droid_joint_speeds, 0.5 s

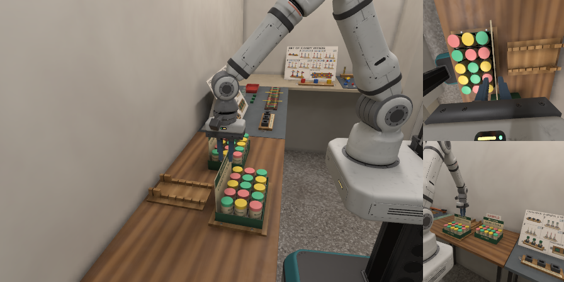R joints -14 25 113 0 42 -70, 523 120 164, 0 0 -100, 99 -11 0, 20. Torso joints 539. Base. Camera 441 801 569, 16 -88 -45, -99 -16 -4

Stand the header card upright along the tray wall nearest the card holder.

[-0.21, -0.30, 0.08, 0.00, 0.23, 0.22, 0.45, 0.000, 0.000, 0.000, 0.000]
